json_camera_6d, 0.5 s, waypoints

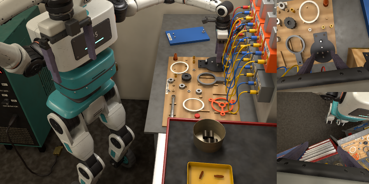R -187 -76 866, 7 75 66, 63 -55 55, 128. L 410 -186 1499, 6 75 66, 13 -67 73, 69. Base. Camera 954, -7 -75 -66
{"right": {"position": [-0.187, -0.076, 0.866], "rotation": [-0.772, -0.382, 0.509, 0.633, -0.545, 0.550], "gripper": 0.128}, "left": {"position": [0.410, -0.186, 1.499], "rotation": [-0.989, -0.043, 0.143, 0.135, -0.665, 0.734], "gripper": 0.069}, "base": [0.000, 0.000, 0.000]}

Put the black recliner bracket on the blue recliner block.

{"right": {"position": [-0.187, -0.076, 0.866], "rotation": [-0.772, -0.382, 0.509, 0.633, -0.545, 0.550], "gripper": 0.128}, "left": {"position": [0.413, -0.160, 1.523], "rotation": [-0.988, -0.035, 0.149, 0.134, -0.668, 0.732], "gripper": 0.069}, "base": [0.000, 0.000, 0.000]}
